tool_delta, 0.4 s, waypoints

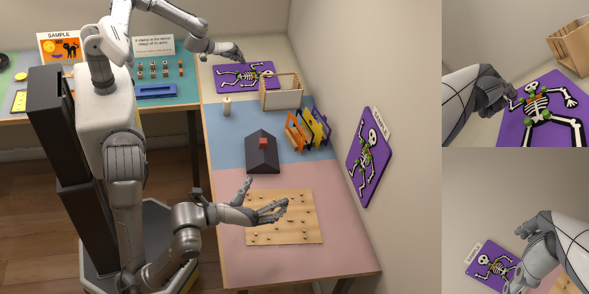R 123 938 669, 68 -3 73, 73 0 -68, 104, tips 9 -10 133, 25 112 135, 7 113 135, -11 113 131. L 73 1177 1539, 45 89 2, -87 44 -23, 0, tips 24 -78 120, 14 -85 139, 6 -48 86, -11 -44 75. Base. Camera 1233, 0 75 66, 100 0 0

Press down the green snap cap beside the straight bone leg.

R500500500500500500500 L500503508500500500500t497532469i504526496m500501496r500501497 B500500500
